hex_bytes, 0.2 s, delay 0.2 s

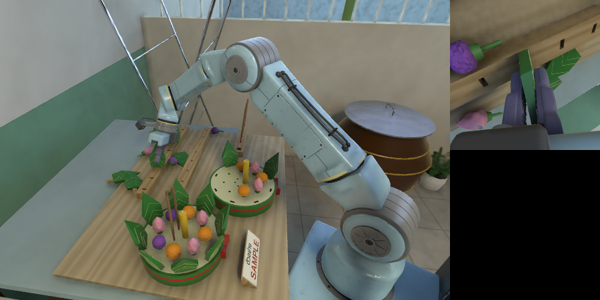R -207 483 663, -25 89 -39, -9 -43 -90, 10. Base. Camera 547, 0 56 83, 100 -1 0

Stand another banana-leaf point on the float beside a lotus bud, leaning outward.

86289765F8357D3842E86800800800
